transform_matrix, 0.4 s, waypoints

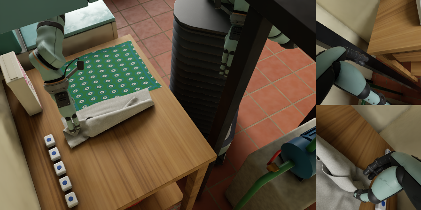R 550 -340 51, -3 -2 -100, 81 58 -4, 33, tips 13 17 105, 18 62 106, 3 62 105. L 276 51 145, 0 0 -100, -100 0 0, 81, tips 13 10 103, 18 -89 104, 3 -89 105. Camera 904 21 783, -54 -16 -83, -28 96 0
right matrix: -0.583 0.812 -0.027 0.550 0.812 0.583 -0.024 -0.340 -0.004 -0.035 -0.999 0.051; gripper: 0.033; thumb: 0.013 0.017 0.105; index: 0.018 0.062 0.106; middle: 0.003 0.062 0.105
left matrix: 0.002 -1.000 -0.002 0.276 -1.000 -0.002 0.003 0.051 -0.003 0.002 -1.000 0.145; gripper: 0.081; thumb: 0.013 0.010 0.103; index: 0.018 -0.089 0.104; middle: 0.003 -0.089 0.105

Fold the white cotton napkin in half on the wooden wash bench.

right matrix: -0.625 0.781 -0.018 0.488 0.781 0.625 -0.010 -0.265 0.004 -0.021 -1.000 0.080; gripper: 0.034; thumb: 0.013 0.016 0.105; index: 0.018 0.063 0.105
left matrix: 0.002 -1.000 -0.001 0.276 -1.000 -0.002 0.001 0.051 -0.001 0.001 -1.000 0.145
